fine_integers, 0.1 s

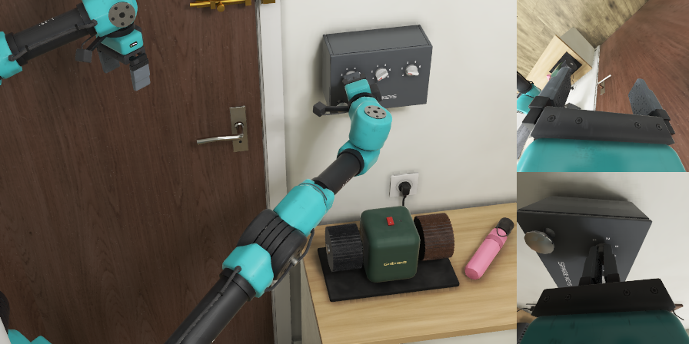R 974 -53 1210, 67 74 0, -18 16 97, 8. L 495 191 1384, 0 0 -100, 7 100 0, 94. Camera -330 -946 2232, 56 53 -64, 65 -75 -5
97408,-5326,121012,4479,17869,16254,780,49454,19144,138432,1123,31390,-14,9400

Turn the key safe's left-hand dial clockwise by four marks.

97318,-5216,121111,4347,17888,16284,41,49460,19151,138429,1122,31391,-15,9400
